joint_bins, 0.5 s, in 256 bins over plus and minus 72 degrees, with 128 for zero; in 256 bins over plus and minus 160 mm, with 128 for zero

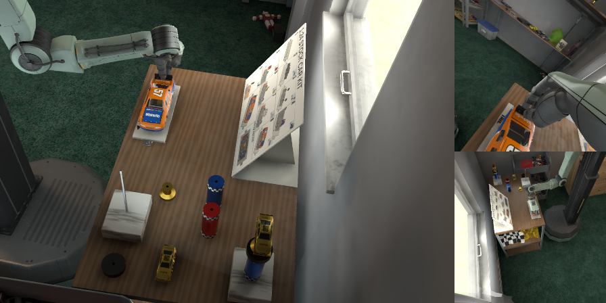R joints -16 6 96 38 -95 -72, 440 242 855, -6 1 -100, -9 100 2, 0, tips 19 47 148, 31 63 150, 7 63 149, -13 51 68. Torso joints 734. Camera 760 -844 1850, -5 63 -77, 98 18 9

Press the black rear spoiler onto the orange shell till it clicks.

129 127 127 127 132 134 0 128 128 128 128 128 128 128 128 128 128 128 128 128
